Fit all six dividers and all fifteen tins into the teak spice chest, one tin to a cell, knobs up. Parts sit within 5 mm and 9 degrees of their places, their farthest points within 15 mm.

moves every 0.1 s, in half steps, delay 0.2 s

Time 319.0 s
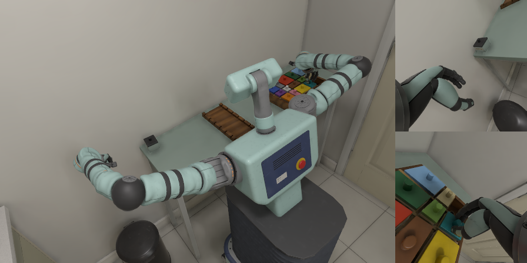C543 R631725577500600504585498552026t513521604i520559605m506560605e650662501 L384709428500600500521500402035t513485604i520437605m505436605e438650355

hold
hold
hold
R500492498
R500474498
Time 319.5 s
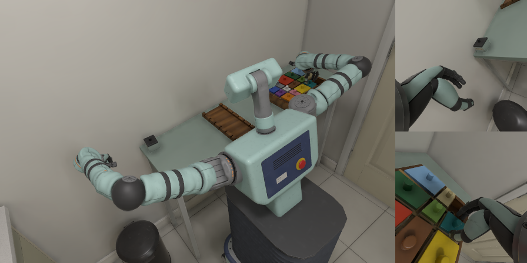C543 R631725577500600504585498552036t513516604i520564605m506564605e650662501 L384709428500600500521500402035t513485604i520437605m505436605e438650355

R493458495500498500500
R462458485500486500500
R429468475500472500500
R410480466500466500500
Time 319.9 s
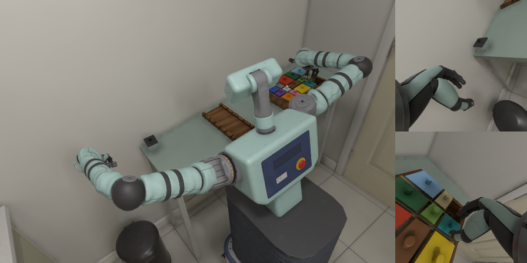C543 R627718576500600504583498556036t513515604i520564605m506564605e650662500 L384709428500600500521500402035t513485604i520437605m505436605e438649355

R402490463498464500500
R400494465498462500500
R398498465498462502500
R398498463498462502500
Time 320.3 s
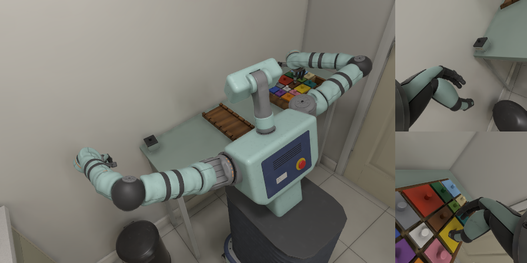C543 R606716568500600504565497576036t513515604i520564605m506564605e649661502 L384709428500600500521500402035t513485604i520437605m505436605e438650355

R398498463500462502500
R398498465500462502500
R398498465498462502500
R398500465498462500500
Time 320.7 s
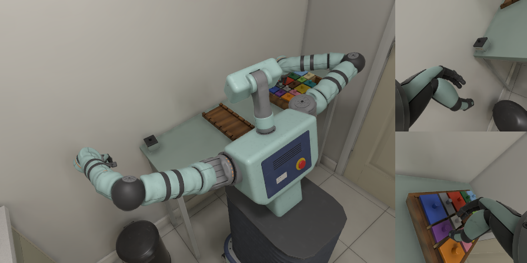C543 R583716561499600503540498592036t513515604i520564605m506564605e644660509 L384709428500600500521500402035t513485604i520437605m505436605e438649355

R398500463500462500500e449486550
R398498463500462502500
R400496465498462502500
R400498463498462500500
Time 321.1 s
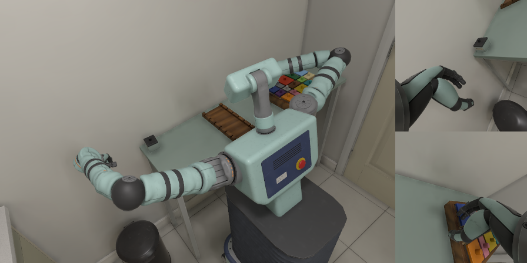C543 R561716553499600503512498599036t513515604i520564605m506564605e632658520 L384709428500600500521500402035t513485604i520437605m505436605e438649355

R400498463500462500500
R400500465500462502500
R400498465498462502500
R400498463498462502500
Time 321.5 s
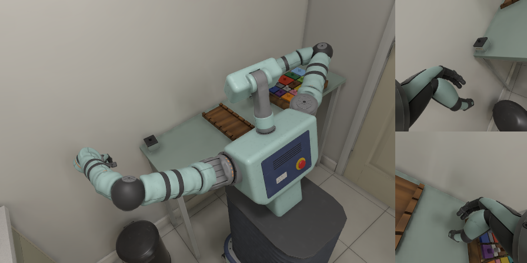C543 R538716545499600502483498599036t513515604i520564605m506564605e616656529 L384709428500600500521500402035t513485604i520437605m505436605e438649355

R400498465500460502500
R400498465500462502500e419502520
R400498465500462502500
R400498465500462502500
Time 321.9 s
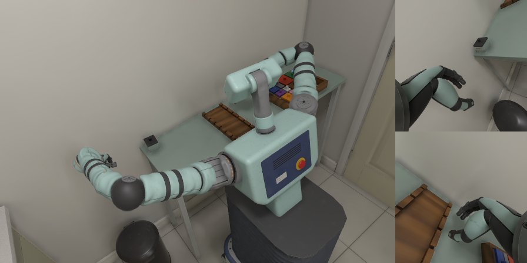C543 R515716537499600501455499589036t513515604i520564605m506564605e597656535 L384709428500600500521500402035t513485604i520437605m505436605e438649355

R400498465500462502500
R400498465500462502500
R400498465500462502500
R400498465500462502500
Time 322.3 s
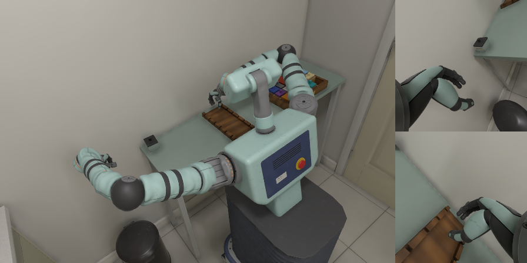C543 R492716528500600500431499573036t513515604i520564605m506564605e579659536 L384709428500600500521500402035t513485604i520437605m505436605e438649355

R399498467500462502500
R401498467500462502500
R402498465500462502500
R400498465500462502500
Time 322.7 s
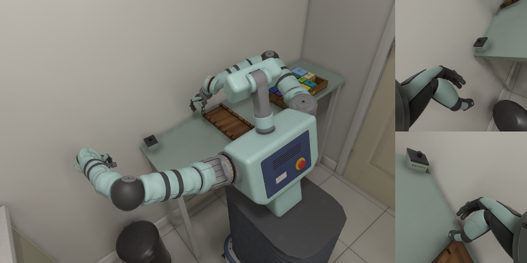C543 R470716521500600500413500550036t513515604i520564605m506564605e561664533 L384709428500600500521500402035t513485604i520437605m505436605e438649355

R399498467500462502500
R403498467500464502500
R411500470500466502500
R432504477500474502500
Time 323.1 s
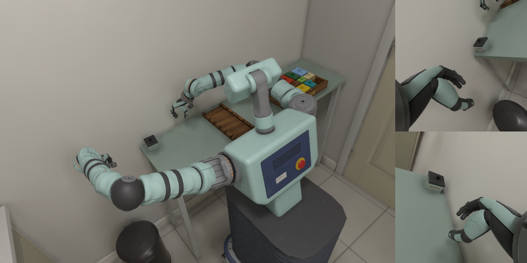C543 R447716513501600500403501523036t513515604i520564605m506564605e542671525 L384709428500600500521500402035t513485604i520437605m505436605e438649355

R458506484501482504500
R481504493
R496500499500498502500
hold
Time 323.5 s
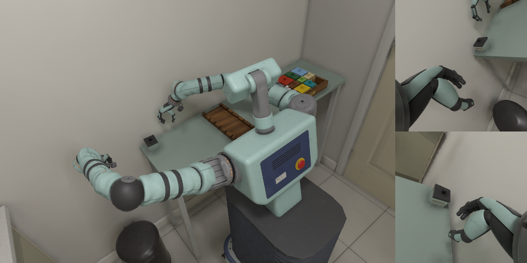C543 R436718509500600500400500508036t513515604i520564605m506564605e533675517 L384709428500600500521500402035t513485604i520437605m505436605e438649355

hold
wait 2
R504496501
R506494501
hold
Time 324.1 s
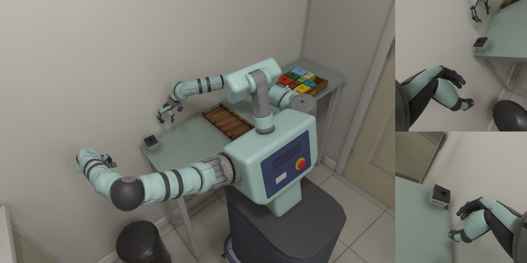C543 R436718509500600500400500508036t513515604i520564605m506564605e533676517 L384709428500600500521500402035t513485604i520437605m505436605e438649355

hold
hold
B500504500
B500516500
B500532501
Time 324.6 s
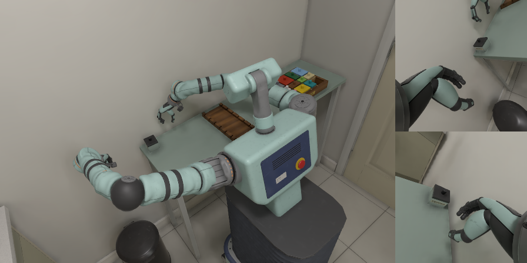C543 R436717509500600500400500508036t513515604i520564605m506564605e532676517 L384709428500600500521500402035t513485604i520437605m505436605e438649355

B500544501
R489500489 B501549501
B501547501
B500538500
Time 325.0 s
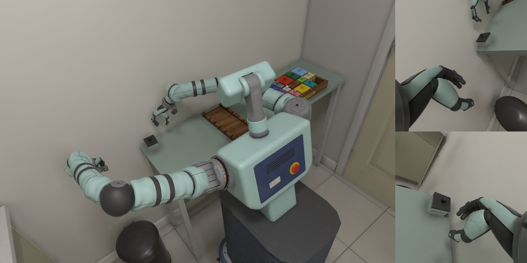C543 R424717500500600500400500508036t513515604i520564605m506564605e517676507 L372709419500600500521500402035t513485604i520437605m505436605e423649344

B500523500
hold
hold
hold
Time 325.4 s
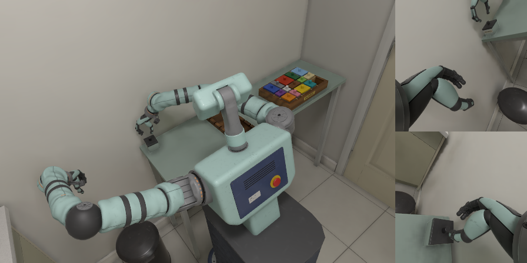C543 R411718491501600500400500508036t513515604i520564605m506564605e509675501 L359710410501600500522500402035t513485604i520437605m505436605e415649338

hold
hold
hold
hold
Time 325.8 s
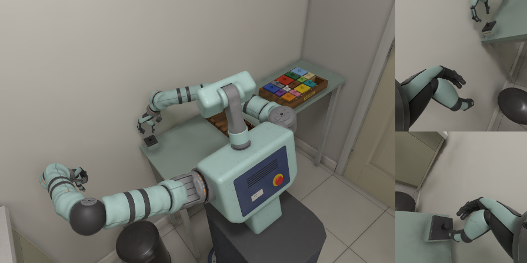C543 R412717492500600500400500508036t513515604i520564605m506564605e509676501 L360709411500600500522500402035t513485604i520437605m505436605e415649338

hold
hold
hold
R502496496
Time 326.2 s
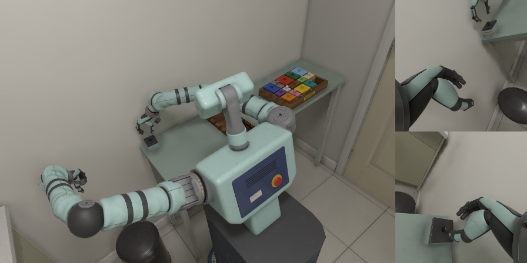C543 R412717492500600500400500508036t513515604i520564605m506564605e509676501 L360709411500600500522500402035t513485604i520437605m505436605e415649338

R503498494
R504508497
R506516499
R504514501
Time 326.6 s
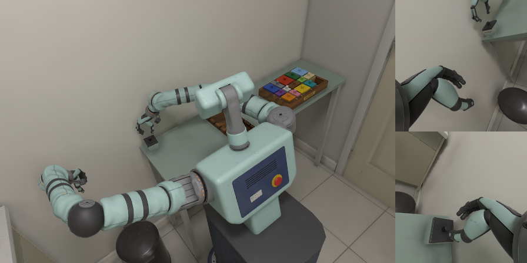C543 R412718491500600500400500508036t513515604i520564605m506564605e509676501 L360709410501600500522500402035t513485604i520437605m505436605e415649338

R504510501
R504504499
hold
hold
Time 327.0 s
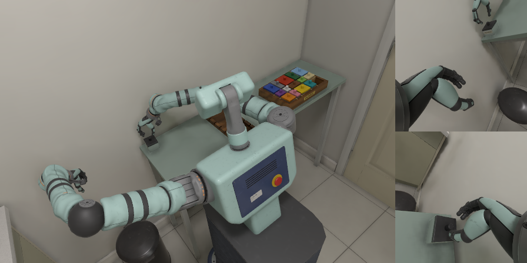C543 R412721492500600500400500508036t513515604i520564605m506564605e509678501 L360709411500600500522500402035t513485604i520437605m505436605e415649338

R502504498t500503500i500497500m500498500
R502512498t500509500i500492500m500492500
R504516499t500512500i500488500m500489500
R504518499t500511500i500488500m500489500
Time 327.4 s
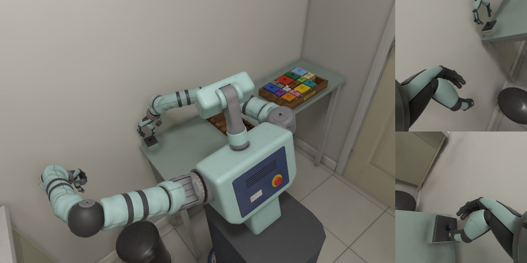C543 R412723491500600500400500508033t513517604i520562605m506563605e509679501 L360709410500600500522500402035t513485604i520437605m505436605e415649338

R504516499t500501500i500498500m500499500
R504512499t501506498i499497499m500497499
R502508498t501506498i499498499
Rt501508498i499496499m499496499
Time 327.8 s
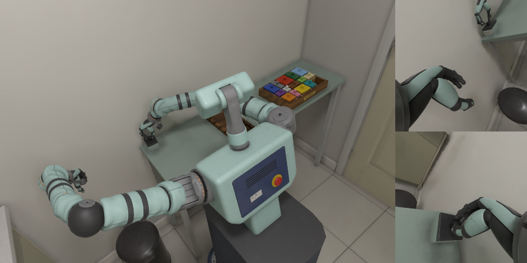C543 R412727491500600500400500508015t513526604i520552605m506554605e509681501 L360709411500600500522500402035t513485604i520437605m505436605e415649338

Ri500497499
R504498501t500507498i500497499m500497499
Rt500508498i500496499m500496499
hold
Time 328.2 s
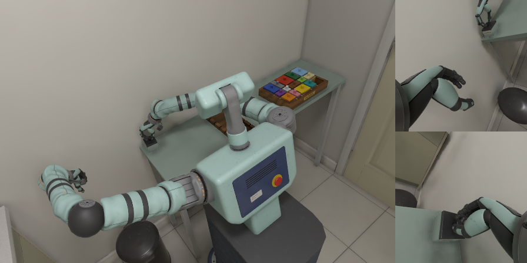C543 R412728491500600500400500508008t513530603i520550605m505552604e509681501 L360709410500600500522500402035t513485604i520437605m505436605e415649338

Rt500508497i499495498m500495498
Rt500509497
R504496501i499495499m500494498
R504494501t501510497i499495499
R504488499
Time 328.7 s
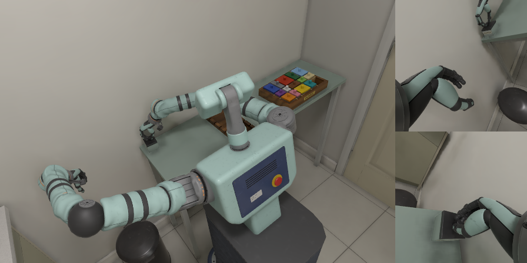C543 R412728491500600500400500508007t513531603i520549604m506551604e509681501 L360709410500600500522500402035t513485604i520437605m505436605e415649338

R504472499
R510454501
R534448516500504502500
R562452534500512502500t501511496i499494498m499494497
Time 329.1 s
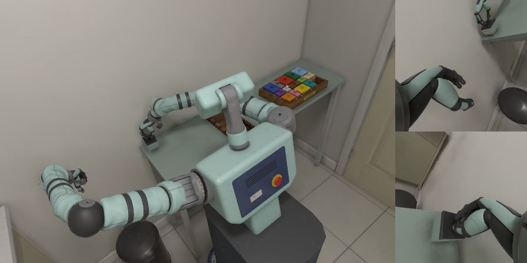C543 R413723492500600500400500508007t513531604i520549605m506551605e510679502 L360709411501600500522500402035t513485604i520437605m505436605e415649338

R581466547500516500500
R592480554500518500500e580474549
R598486555500520500500i499495498
R598488555500520500500
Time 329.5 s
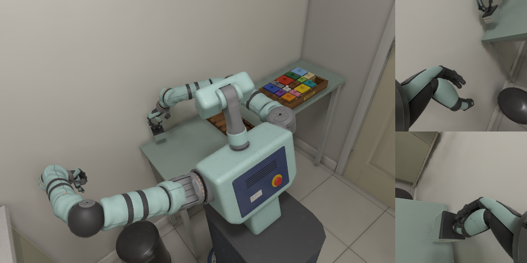C543 R429716502499600500402498519006t513531603i520549605m505551604e525672513 L360709411501600500521500402035t513485604i520437605m505436605e415649338

R596490555498520498500
R596490557498518498500
R598488557500518500500
R598488557500520500500
